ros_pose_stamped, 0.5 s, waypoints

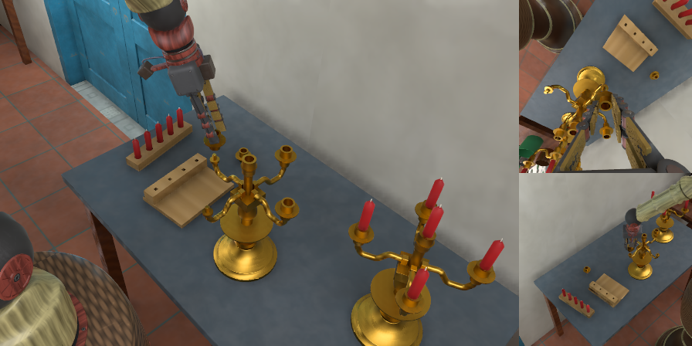R 509 197 1064, 22 -19 -96, 65 76 0, 26. Base. Camera 64 -450 1700, 48 53 -70, 77 -64 4
pose: {position: {x: 0.5092, y: 0.1974, z: 1.0636}, orientation: {x: 0.340, y: 0.929, z: -0.051, w: 0.138}}
gripper: {position: 0.0256}
base: {forward: 0.0000, left: 0.0000, turn_left: 0.000}

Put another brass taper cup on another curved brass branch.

pose: {position: {x: 0.5070, y: 0.1957, z: 1.0585}, orientation: {x: 0.341, y: 0.929, z: -0.053, w: 0.136}}
gripper: {position: 0.0000}
base: {forward: -0.0001, left: 0.0000, turn_left: 0.000}
